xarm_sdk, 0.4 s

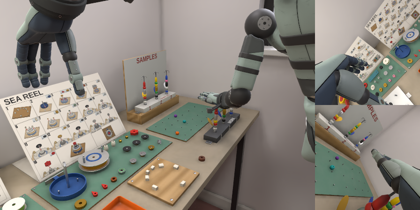R 502 -208 890, 37 -30 -88, 68 -56 47, 25, tips 47 87 62, 22 120 82, 4 129 86, -15 121 82. L 433 505 1198, -1 0 -100, -100 0 1, 81, tips 13 10 103, 18 -89 104, 3 -89 105, -11 -90 102. Base. Camera 107 697 1294, 56 -75 -36, -81 -59 -3
right.set_servo_cartesian([501.6, -208.3, 889.6, 152.0, -0.1, 50.8])
right.set_gripper_position(263)
right.move_thumb(46.9, 87.1, 62.4)
right.move_index(22.0, 120.2, 81.5)
right.move_middle(3.8, 129.0, 85.7)
right.move_ring(-14.7, 121.3, 82.1)
left.set_servo_cartesian([433.5, 504.6, 1197.9, 179.7, 0.1, -90.0])
left.set_gripper_position(850)
left.move_thumb(12.6, 10.3, 103.3)
left.move_index(17.7, -89.0, 104.3)
left.move_middle(3.3, -89.5, 105.3)
left.move_ring(-10.5, -90.1, 102.1)
base.move(0.0, 0.0, 0.0)

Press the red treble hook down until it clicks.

right.set_servo_cartesian([502.0, -217.8, 914.0, 151.7, -0.5, 52.5])
right.move_thumb(47.0, 87.0, 62.5)
right.move_index(22.1, 120.3, 81.5)
right.move_middle(4.0, 128.5, 86.0)
right.move_ring(-14.7, 121.1, 82.8)
left.set_servo_cartesian([436.1, 504.1, 1197.3, 179.6, 0.1, -90.0])
base.move(0.2, 0.1, 0.0)
